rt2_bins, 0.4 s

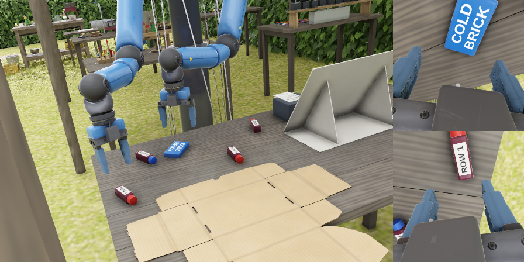R 591 -368 94, 14 7 -99, 45 -89 0, 60. L 373 -150 97, 0 0 -100, -41 -91 0, 94. Base. Camera 1499 -285 536, -91 16 -39, 21 97 -11

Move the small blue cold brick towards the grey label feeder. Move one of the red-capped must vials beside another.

0 149 132 106 128 128 126 92 137 117 101 128 128 105 0 128 128 128
